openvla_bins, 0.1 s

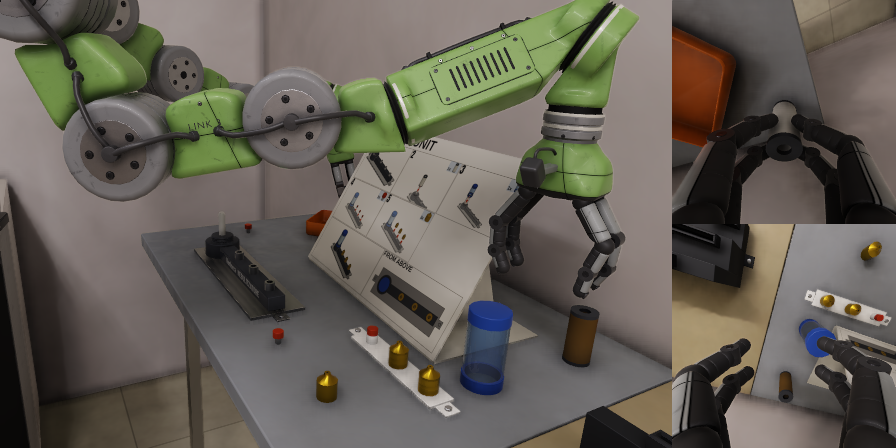R 243 52 626, -4 96 29, -73 -23 65, 74, tips 18 -45 146, 18 45 147, -18 45 147, -18 -45 147. L 32 -81 1451, 20 93 31, -10 -30 95, 13, tips 18 15 146, 18 -14 146, -18 -14 146, -18 14 146. Base. Camera 418, 4 -95 -30

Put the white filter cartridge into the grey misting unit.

128 128 128 128 128 128 149 128 128 128 128 128 128 128 128 128 128 128 128 128 128 128 128 128 128 0 128 128 128 128 128 128 128 128 128 128 127 128 128 128 128
